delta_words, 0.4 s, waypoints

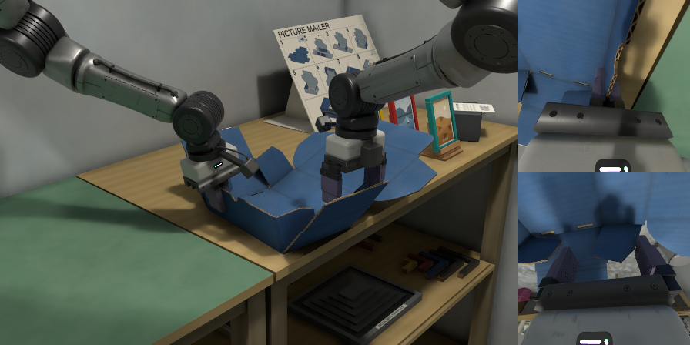R 157 409 940, 0 100 1, 79 0 61, 92. L -81 449 989, 16 98 12, -78 20 -60, 3. Base. Camera 488, -1 37 93, 100 2 0

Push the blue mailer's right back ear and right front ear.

R left 33 up 11 near 22 tipaway 0 close 1 L down 1 tipaway 0 close 3 B500500500
